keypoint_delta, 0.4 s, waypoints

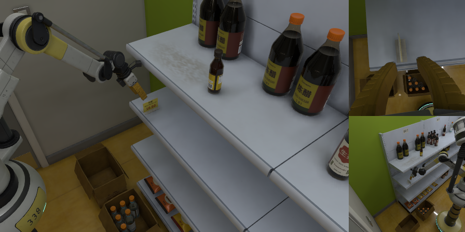R -165 892 1107, 35 91 21, 63 -7 -78, 42. Camera 1946, 0 68 73, 100 0 0

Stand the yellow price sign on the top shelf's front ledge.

R503521516500497504489505506
